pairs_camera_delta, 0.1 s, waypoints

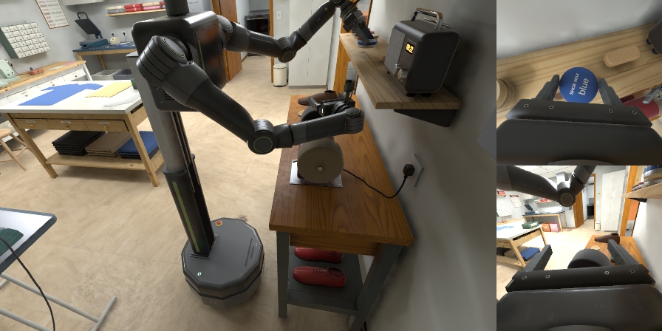R 300 -260 919, -14 -58 81, 99 -15 7, 110. L 504 -532 999, 62 78 8, -57 52 -64, 76. Camera 1553, -9 -80 -59

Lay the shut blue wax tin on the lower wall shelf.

R: position x=+0 y=+0 z=+0 rotation rx=+0.1 ry=+0.3 rz=-0.2 grip=-1 | L: position x=+35 y=-2 z=+21 rotation rx=-0.2 ry=-4.4 rz=-3.6 grip=-10
